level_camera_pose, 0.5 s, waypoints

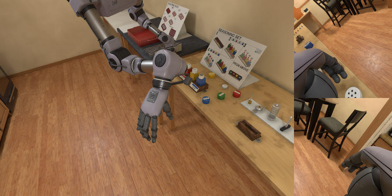R -11 485 408, 8 99 -11, -63 -3 -78, 96, tips 15 -12 123, 26 105 124, 5 106 125, -16 106 122, -40 102 103. L 95 767 1214, 1 100 0, -13 0 99, 54, tips 15 -13 124, 24 -81 125, 5 -82 125, -11 -40 66, -27 -38 59. Base. Camera 809, -8 64 76, 99 13 0
R497621352508599489437497422096t500500500i500500500m500500500r500500500l500500500 L524692554501600500487500599054t500500500i500500500m500500500r500500500l500500500 B500500500

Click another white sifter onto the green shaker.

L524697554501600500487500599039t500493500i500510500m500508500
